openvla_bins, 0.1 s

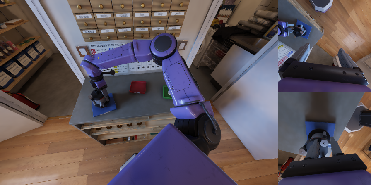R -229 -2 608, 0 64 77, 61 61 -51, 38. L -445 -52 233, 0 64 77, -77 49 -41, 94. Base. Head -40 50. Camera 630, 0 -64 -77

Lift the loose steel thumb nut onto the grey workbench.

128 128 128 128 102 97 4 128 128 128 128 128 128 255 128 128 128 128 128
